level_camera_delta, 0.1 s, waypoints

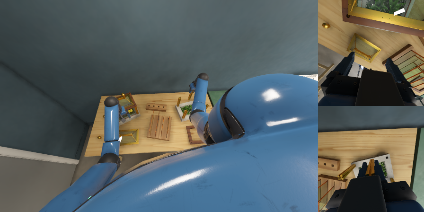R 299 751 637, -6 96 27, 98 1 21, 22. L -276 739 352, 0 100 0, 89 0 46, 94. Base. Camera 957, 0 84 54, 100 0 0

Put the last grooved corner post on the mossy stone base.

R548501504500500500478 L500500501 B501500500
